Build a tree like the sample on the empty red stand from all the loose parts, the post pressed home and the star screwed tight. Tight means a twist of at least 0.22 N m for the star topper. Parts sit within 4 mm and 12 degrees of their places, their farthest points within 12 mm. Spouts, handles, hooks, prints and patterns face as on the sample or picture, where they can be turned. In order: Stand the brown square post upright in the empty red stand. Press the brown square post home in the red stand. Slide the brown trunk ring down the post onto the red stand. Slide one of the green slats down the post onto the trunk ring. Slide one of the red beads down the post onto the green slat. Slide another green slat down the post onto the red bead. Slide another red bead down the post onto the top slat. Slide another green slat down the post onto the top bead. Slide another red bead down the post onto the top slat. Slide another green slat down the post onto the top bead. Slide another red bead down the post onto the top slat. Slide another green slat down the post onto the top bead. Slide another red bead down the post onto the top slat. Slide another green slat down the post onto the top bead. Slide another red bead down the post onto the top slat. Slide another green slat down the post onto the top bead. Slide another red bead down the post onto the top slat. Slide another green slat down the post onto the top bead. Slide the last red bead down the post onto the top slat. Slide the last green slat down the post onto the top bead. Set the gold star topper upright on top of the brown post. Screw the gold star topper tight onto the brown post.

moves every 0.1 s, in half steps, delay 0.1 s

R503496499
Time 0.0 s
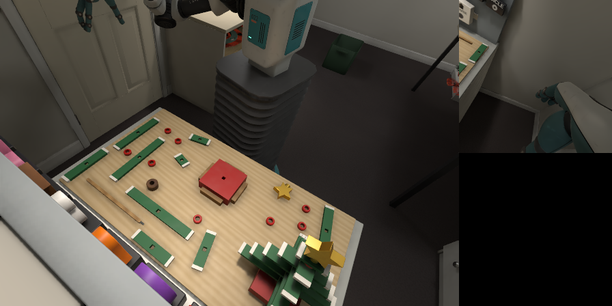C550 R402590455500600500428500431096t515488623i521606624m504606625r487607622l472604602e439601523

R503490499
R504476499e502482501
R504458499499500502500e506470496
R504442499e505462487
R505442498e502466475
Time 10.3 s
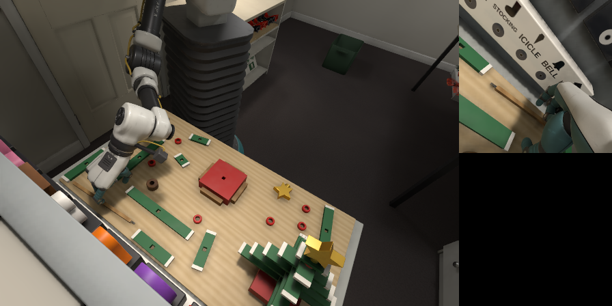C550 R433648331490599504446498416046t516505623i515589625m506543574r490540566l479539560e430606431

R472492520480494467500t500498501
R472492520480494467500t499499500
R475492516482496468500
R477494515484496469500
R483496511488496474500
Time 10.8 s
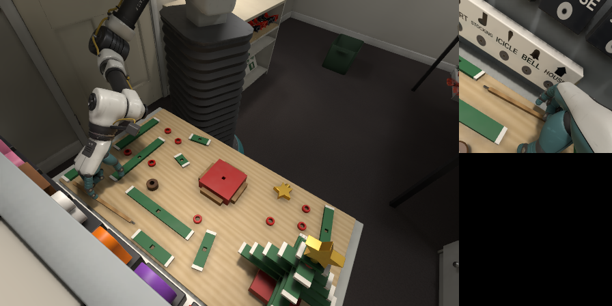C550 R427647335518598488450498414050t515502625i515591625m506543574r490540566l479539560e402596441

R489498507492496480500
hold
R499498502
hold
hold
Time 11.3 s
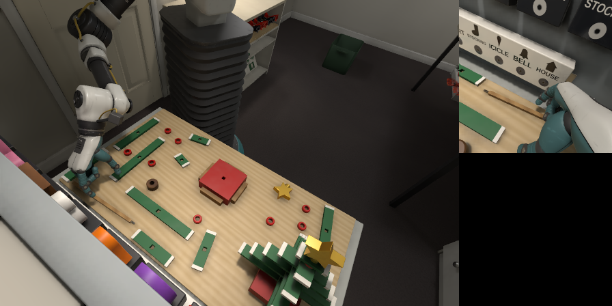C550 R426647336530594484451500413050t515502624i515591625m506543574r490540566l479539560e396590442

hold
R505514491498502499500
R510530484
R511538487500500500500
R508534495
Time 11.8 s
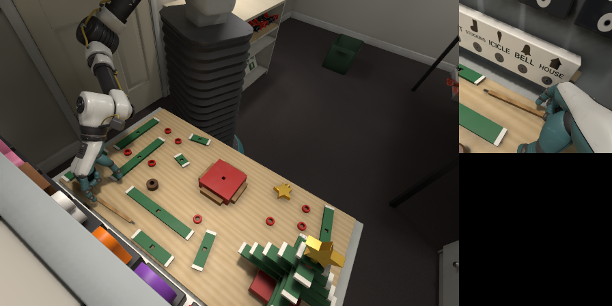C550 R427652333530594483451500413050t515502624i515591625m506543574r490540566l479539560e403597442

R510522508
R512508519
R515498524
R513496524
R509496516
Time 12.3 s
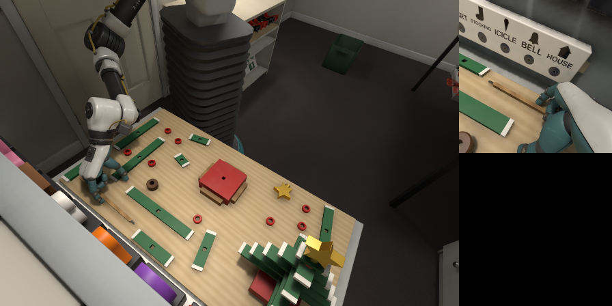C550 R430655337530594483451500413050t515502624i515591625m506543574r490540566l479539560e403600445

hold
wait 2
R501496503
R501496503t500502499i500496496
R497498497500504500500t500508494i501487483
R493500491500506500500t501512485i501488483
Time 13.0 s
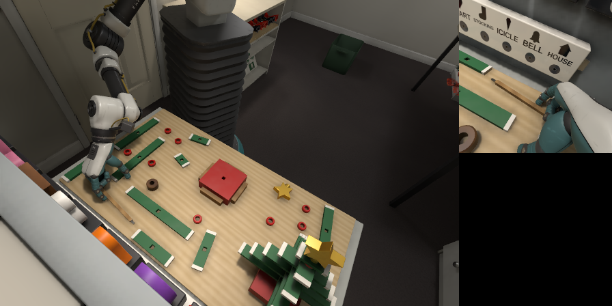C550 R430655338530594483451500413047t516504624i515587622m506543574r490540566l479539560e403600445

R493504489500506500500t500510484i501491489
R495506492500506500500t500509488i501491497
R495506492500508500500t501511495i502489500
R494508494500508500500i501495500
R496510494500508500500
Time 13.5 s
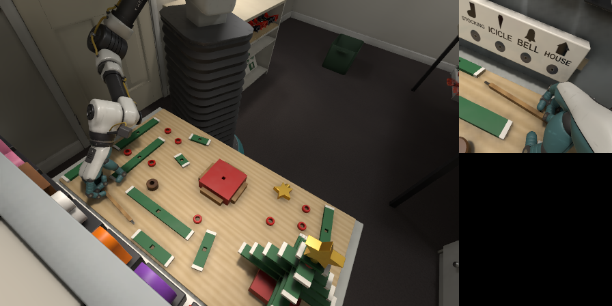C550 R428657335529594482446500416019t517522607i517568608m506543574r490540566l479539560e407602444

R496510494500506500500t500503498i501494497m500500499r500500499l500500499
R495508496500506500500t501512495i503484492m500500497r500500497l501500497
R495506496500508500500t503524489i505476486m500500497
R497500497500508500500i503482491m500500497r500500497l501501497
R498496495499508502500t499491505i497514508m500500502r500500502l500500502
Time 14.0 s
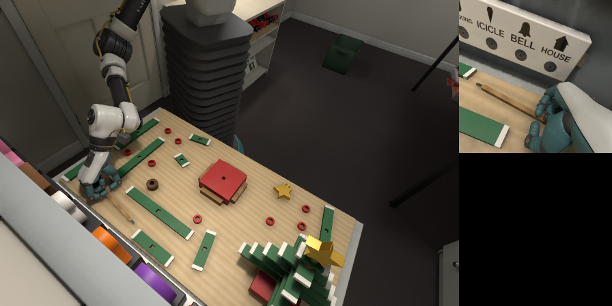C550 R426660333528594480440500420000t519539601i520551599m506543571r490540563l479539557e410604442

R495496496499508502500i497514508m500500502r500500502l500500502
R497496497500506500500m500500502
R498500499500504500500i498509504m500500502r500500502l500500501
Rl500500501
Ri500501500
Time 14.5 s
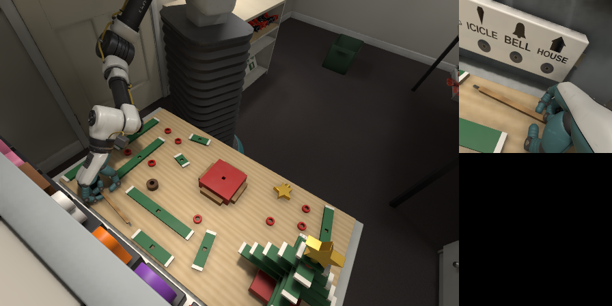C550 R425660332527594478437500423011t517529606i517567608m506543574r490540566l479539559e412605442

Ri500498499
hold
Rt500505500i501495500
hold
Rt500503500i500495500
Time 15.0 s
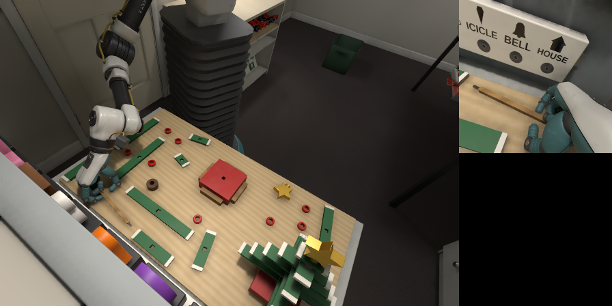C550 R425660332526594478437500423006t517532606i518563608m506543575r490540566l479539559e412605442

Rt500501500i500495500
Rt500501500i500495500
Rt500502500i501495500
Rt500503500i501495500
Rt500503500i501495500
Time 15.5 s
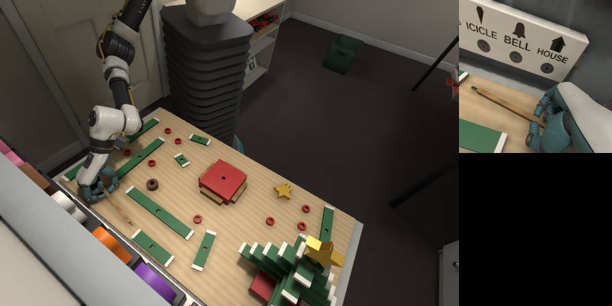C550 R425660332526594478437500423000t517535607i519556608m506543575r490540566l479539559e412605442

Rt500500499i500498499
Rt501504497i501495496m500500498r500500498l500500498
Rt501508495i501492494m500500497r500500497
Rt501509495m500500497l501500497
Rt501510495i502490495m500500497r500500497
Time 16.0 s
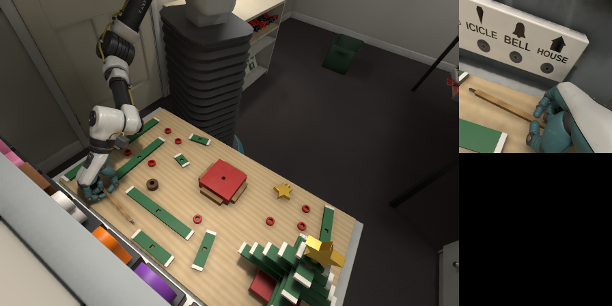C550 R425660332526594478437500423000t517535606i519555608m506543572r490540564l479539557e412605442

Rm500500497r500500497l501501498
R501486503m500500497r500500497l500500498
R501470503i502490494m500500497r500500497l500500498
R506460500499494502500
R515458499496484505500m500500497r500500497l500501498
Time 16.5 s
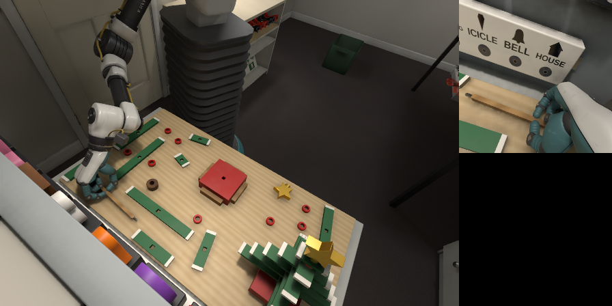C550 R425656332526594478438499422000t517535606i519555608m507544567r491540560l479539554e409603441

R525462496493474508500
R531466496490466509500m500500497r499501498l500501498
R536470494490464511500
R539472493489464513500
R542474490489464513500m500501499r500501499l500501499
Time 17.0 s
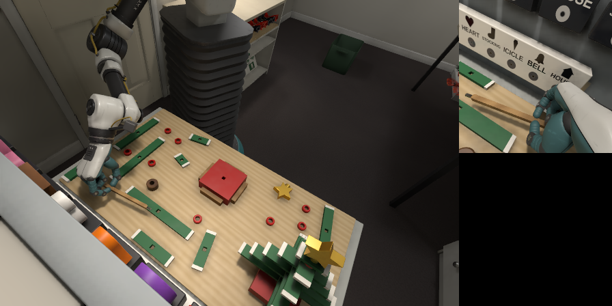C550 R433648330524595478462488408000t517535606i519555608m507544564r490541557l478541552e406600442

R544474490487462512500
R543474492488464510500
R543474494488464510500r500502499
R543476494485464512500
R544476495485464512500
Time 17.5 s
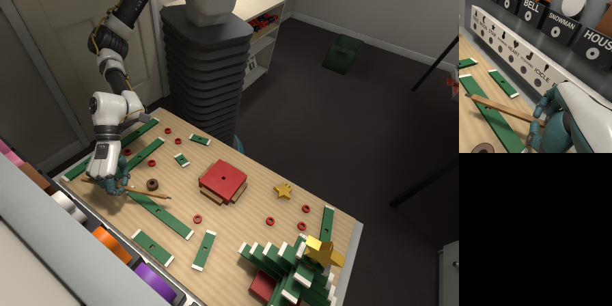C550 R444642328522594474495475403000t517535606i519555608m507545563r490543556l478542551e408601441

R544476497485466512500
R546474497483466511500
R545476499483466513500
R544476501483466513500
R544476503483466513500
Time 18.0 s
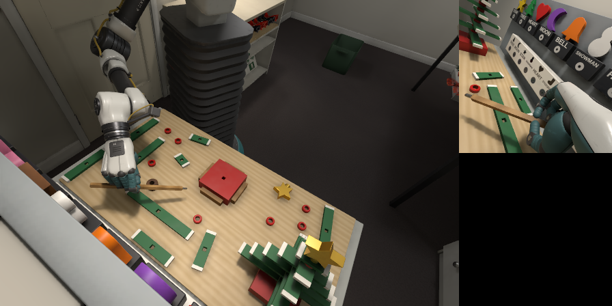C550 R455637327520592467526463411000t517535606i519555608m507545563r490543556l478542551e410602440

R544476503481466512500
R545476504481466512500
R547476506481468512500
R536480507484476509500
R519488505492486505500
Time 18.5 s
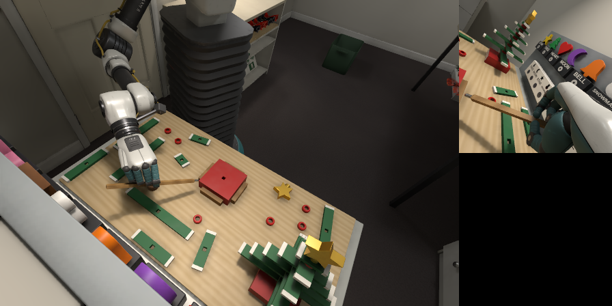C550 R465632327521588458553454429000t517535606i519555608m507545563r490543556l478542551e412602438

hold
hold
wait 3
R501498503
hold
R501498503
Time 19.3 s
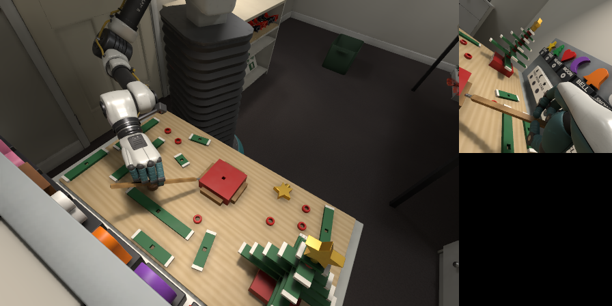C550 R466632327521588458555454430000t517535606i519555608m507545563r490543556l478542551e412602438

hold
hold
R519488507492488505500
R537480509481476510500
R547476511478470513500
R547476511478468513500
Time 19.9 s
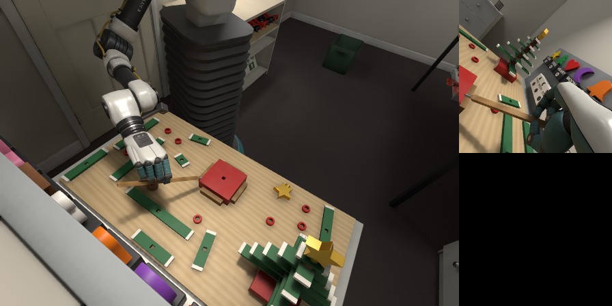C550 R472629328522585452566451443000t517535606i519555608m507545563r490543556l478542551e413602437

R545476512479468512500
R544476514477468511500t502510495i502490493
R544478514476470513500
R544478514476470513500
R541478515477470511500
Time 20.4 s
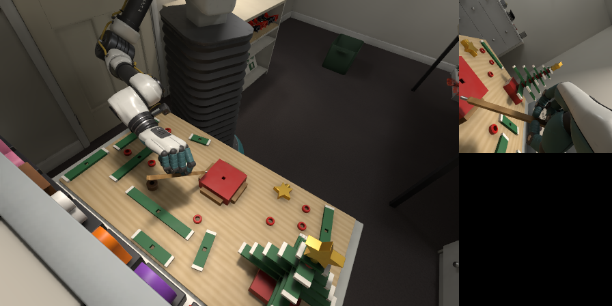C550 R483624330528577443583450474000t518535606i520554608m507545563r490543556l478542551e415602435

R539478516477470511500
R539478516477470511500
R539478516477468511500
R536480517475468510500
R534480517475468510500
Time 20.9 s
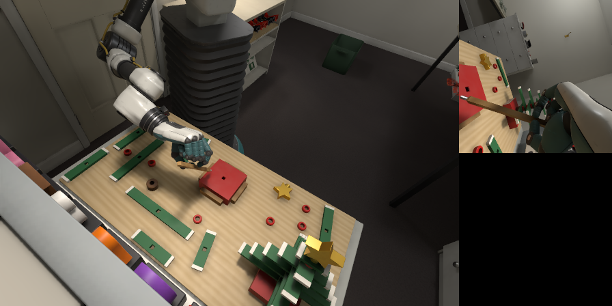C550 R493619334538567436590456507000t518535606i520554608m507545563r490543556l478542551e417601432

R532482518476470508500
R532482518476470508500
R529484519476470508500
R529484519475468506500
R527486518475468506500t503510496
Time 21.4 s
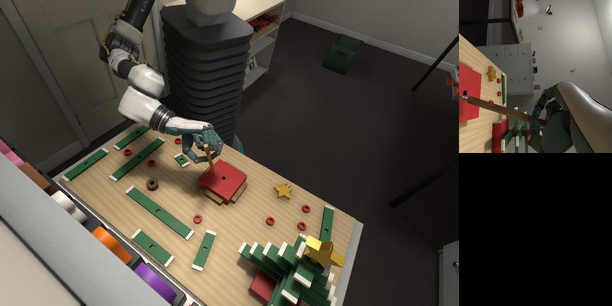C550 R501615338551556435586468540000t518535606i520554608m507545563r490543556l478542551e420600429

R526486518475470506500
R523488519475470506500
R520490520475470506500
R520492520475468506500
R520494520475468504500
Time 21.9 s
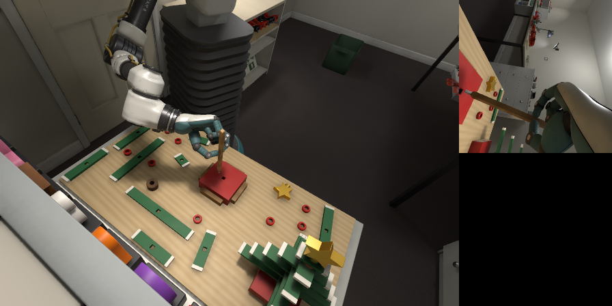C550 R507613342566544439572484567000t518535606i520554608m507545563r490543556l478542551e425599426

R518502521475470504500
R514508520476472502500
R511510517480476503500
R510506514487484502500
R505502510493492502500
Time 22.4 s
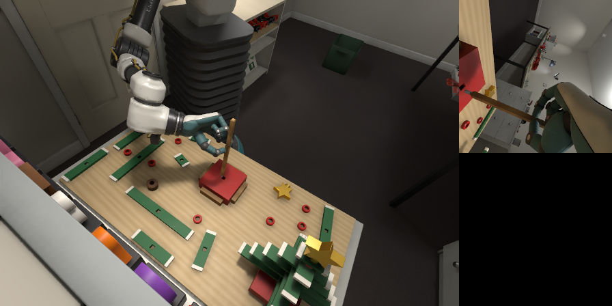C550 R511615347578535448556499583000t518535606i520554608m507545563r490543556l478542551e430600424

R502498505
hold
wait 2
R501498504
R501504504501500503500
R501508504502500505500
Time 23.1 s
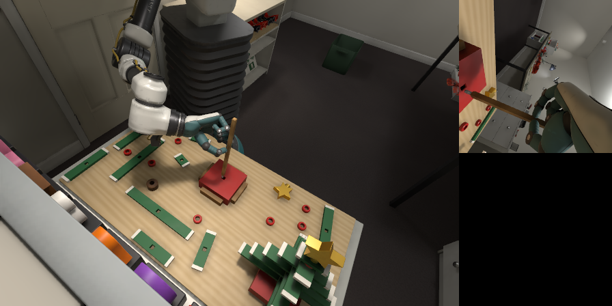C550 R512616347578535448555500584000t518535606i520554608m507545563r490543556l478542551e431600424

R502508505502502505500
R502506505501502504500
R502508505501502504500
R501510504
R499514504501500503500
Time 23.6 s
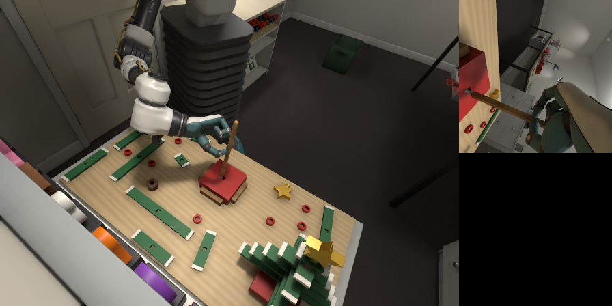C550 R512618348576538448556501583000t518535607i520554608m507545563r490543556l478542551e432601424

R499492502500500500500
hold
Rt502512493i500493497
Rt500511493i500497501
hold
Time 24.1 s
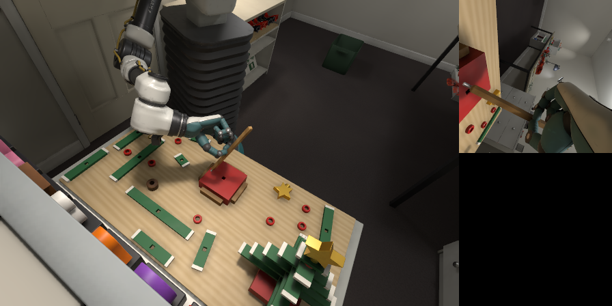C550 R512617348576538448556501583000t520537607i520548604m507545563r490543556l478542551e431601424

Rt499510494i500495499r500500501l500500501
Rt500510494
Rt500505497i499498500m500501498r499501498l500501499
Rt500503499i497501502m500501499r499500499l500500499
R501496503i498501501m500500502r500499502l501499501
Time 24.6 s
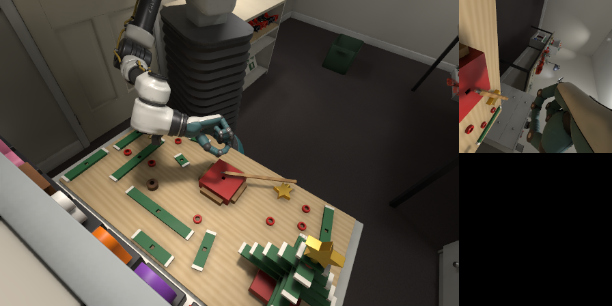C550 R512617348576538448556501583000t518538607i521549606m507545562r490544555l478542550e431601424

Rm500499504r500498504l501498503
Rt500503498m500499504l501499503
Rm500499503r500499502
Rl501500501
Rm500500501r500500501
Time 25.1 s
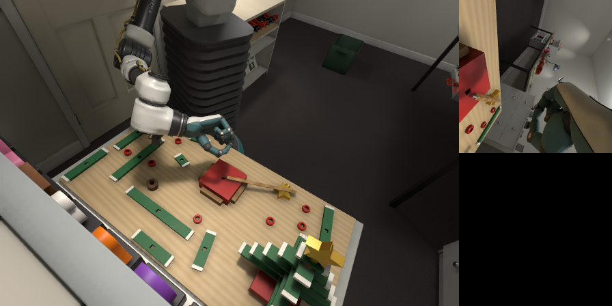C550 R512617348576538448556501583000t518538607i520550606m507544567r490541559l479541554e431601424

Rm500500501
Rl500500501
hold
hold
hold
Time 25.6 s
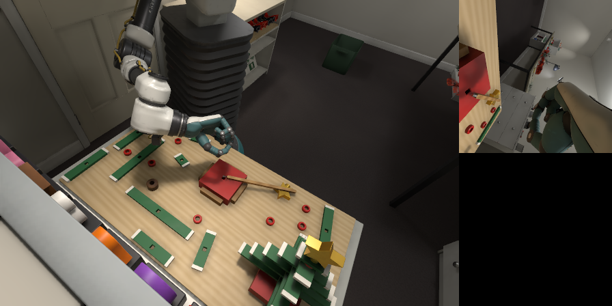C550 R512617348576538448556501583000t518538607i520550606m507544568r490541560l478540555e431601424

hold
R506498502506506502500
R511498500513512500500t500499499i500504501m500500502r500500502l501499501
R518500498519520500500t500494500i499511502m500500504l501499503
R521500495522526497500t500490501i498515502m500500506r500501503l500499504
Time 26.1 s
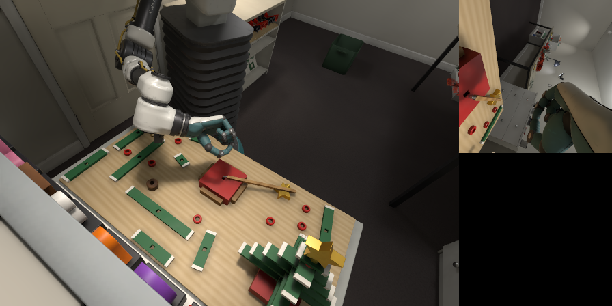C550 R514618347572543446562495578000t518536606i520554607m507544570r490541562l479540556e433602425

R523502495524530498500t500491501i498512500r500500502
R521502495526530499500t500495500r500500502l500500502
R521502495527530497500t500499499i499501500
R518502496525530496500r500499501
R518504496525530496500r500499501
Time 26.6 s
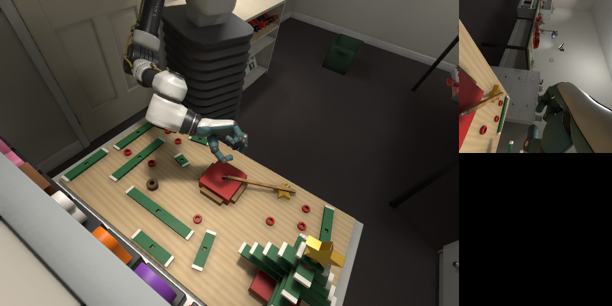C550 R518620345558555440580478556011t518528607i517566608m507544574r490541565l478539559e437607429

R517504495525530496500
R516504497525530494500r500499501
R514502497525530494500
R514502497525530494500
R513504498525530494500
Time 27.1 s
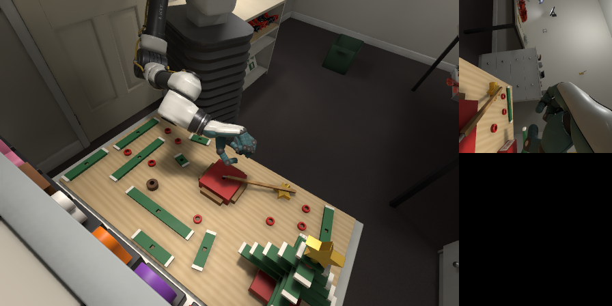C550 R522622343544567441590465527011t518528606i517565608m507544574r490540566l478539560e444611433

R513504498525530494500
R511504498525532494500
R511502498525532494500
R511504500524530494500
R511504500524530494500
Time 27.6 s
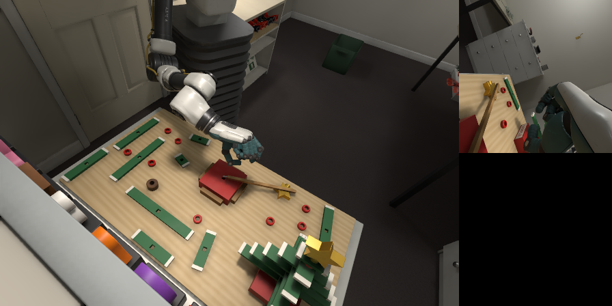C550 R524625342533578447590458494011t518528606i517565608m507544574r490540566l478539560e452615437

R511504500524532494500
R510504502524532494500
R510504502524530494500
R508504501524530494500
R508504501524532494500
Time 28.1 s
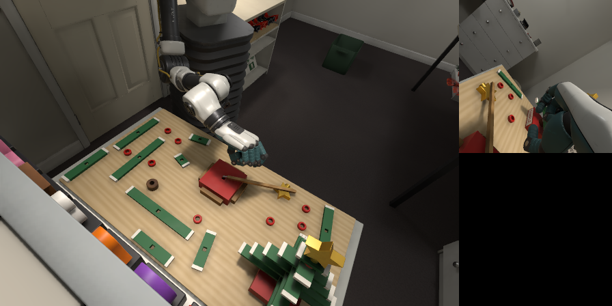C550 R526627342525587457582458461011t518528606i517565608m507544574r490540566l478539560e462616440

R508506503524532494500
R509506503524532494500
R509506503524532494500
R509506503524532494500
R509504505522532493500
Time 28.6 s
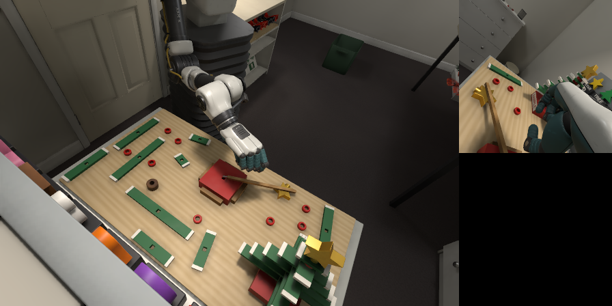C550 R528630342519594471564465432011t518528606i517565608m507544574r490540566l478539560e471615442

R509504505521532495500
R509506505521532495500
R511506506522532493500
R509506505522534493500
R511508506521534495500
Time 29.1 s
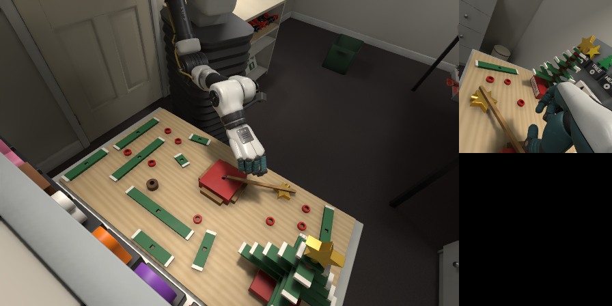C550 R530632344518597484540478411011t518528606i517565608m507544574r490540566l478539560e479613442

R510508508521534495500
R510508508521532495500
R508508507519532494500
R510510508519534494500
R510514508519534494500
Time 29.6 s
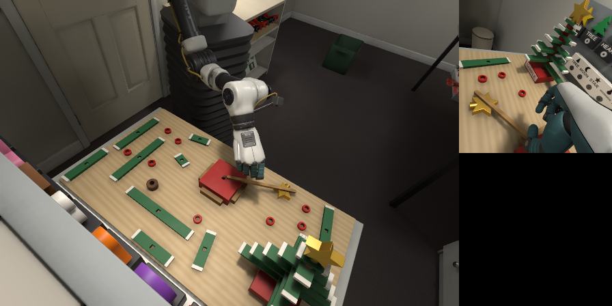C550 R532636345520598496511494401011t518528606i517565608m507544574r490540566l478539560e485610442

R508514507518532496500
R507514505514526497500
R507510505511518498500
R503504503505510498500
hold
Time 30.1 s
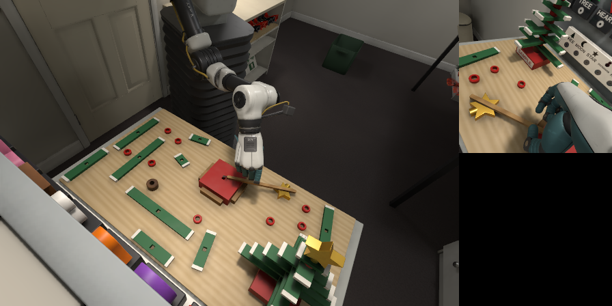C550 R534639346523597503491506401011t518528606i517565608m507544574r490540566l478539560e489607440

R499498504500500500500
hold
hold
R507512498
R514530497497500501500
R517546495
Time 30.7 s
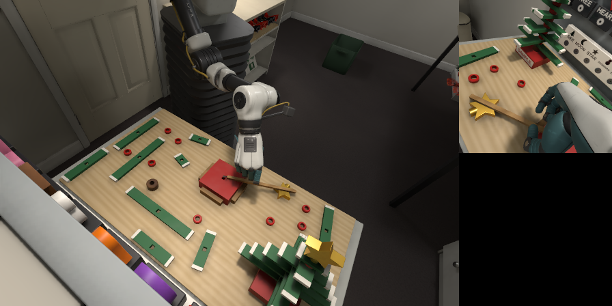C550 R535641346523597504491506401011t518528606i517565608m507544574r490540566l478539560e490607440

R514548497496500501500
R509540499
R503528503
R499512502
R499502502
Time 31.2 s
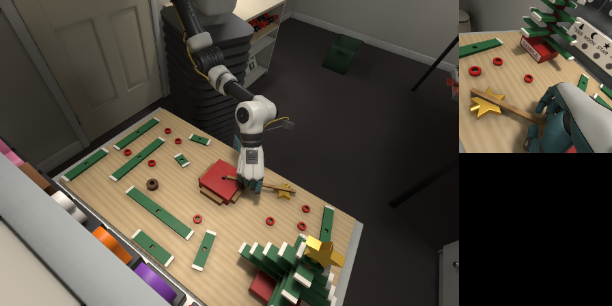C550 R537652345523597502491504401011t518528606i517565608m507544574r490540566l478539560e490607440

hold
hold
Rt500505500i501495500
hold
Ri501495500
Rt500502500i500495500
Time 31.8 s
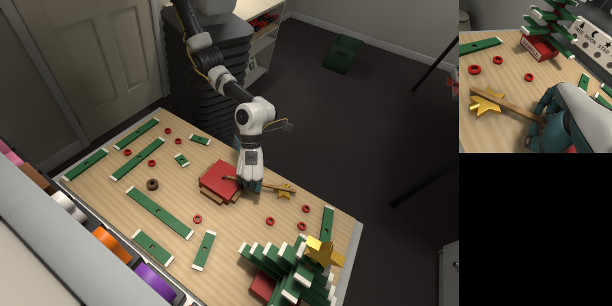C550 R537652345523597501491504400004t518533606i518561608m507544574r490540566l478539560e490607440

Ri500495500
Rt500502500i500495500
Rt500503500i501494500
Rt500499500i500499499
Rt500502498i501496497m500500499r500500499l501500499
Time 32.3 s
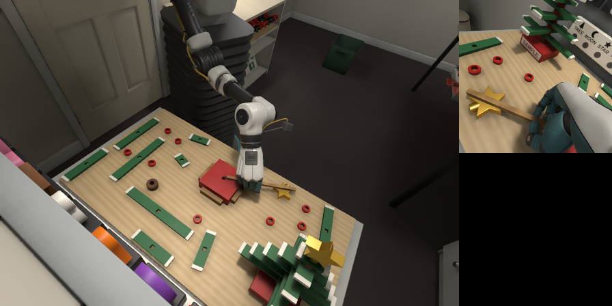C550 R537652345523597501491504400000t517534607i519555609m507544574r490540566l478539560e490607440

Rt501507496i502493495m500500497r500500497l501500497
Rt501510494i502491494
Rt501509496m500500497r500500497l501500497
R501494503t501510496i501490495m500500497r500500497
Rm500500497r500500497l500500498
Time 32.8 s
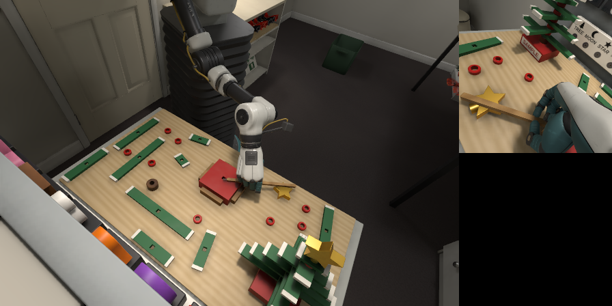C550 R537652345523597501491504401000t517535606i519555608m507544570r490540562l479539556e490607440

R501484503m500500497r500500497l500500498
R499472502t502510495i502490494m500500497r500500497l500500498
R499460502496496501500
R498456499490486503500m500500497r500501498l500501498
R496458499486476503500
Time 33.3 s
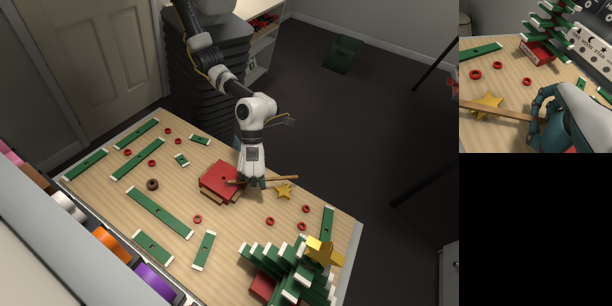C550 R537646345522597500495501400000t518535606i524554609m507544566r490540558l479540553e490607441

R493464495483470507500
R491470497481466506500i497490493m500501498r499501499l500501499
R491474495479466505500
R491476497479468505500
R491476497478468507500t502511494i502491494r500502499l500501499
